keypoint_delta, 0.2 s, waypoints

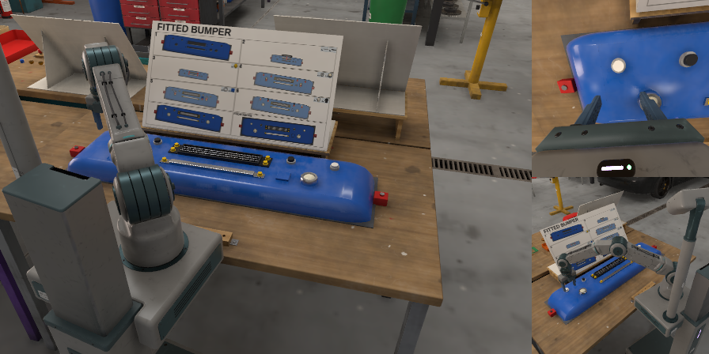R -554 751 1383, 0 100 1, 97 0 -25, 70. Base. Camera 890, 0 57 82, 100 0 0

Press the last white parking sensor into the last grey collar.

R490468462500499500499500499 B500500500
